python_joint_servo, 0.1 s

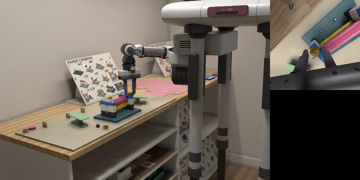R joints 76 93 -77 130 -79 98 -98, 593 -71 980, 0 0 -100, 46 89 0, 37. Torso joints 641. Base. Camera -369 1233 1381, 56 -79 -23, -82 -57 -4
arm.servo_j([1.335, 1.625, -1.348, 2.268, -1.386, 1.704, -1.716])
arm.gripper.move(0.037)
torso.move(0.641)
base.move(0.000, 0.000, 0.000)

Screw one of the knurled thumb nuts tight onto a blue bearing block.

arm.servo_j([1.339, 1.639, -1.356, 2.269, -1.380, 1.687, -2.230])
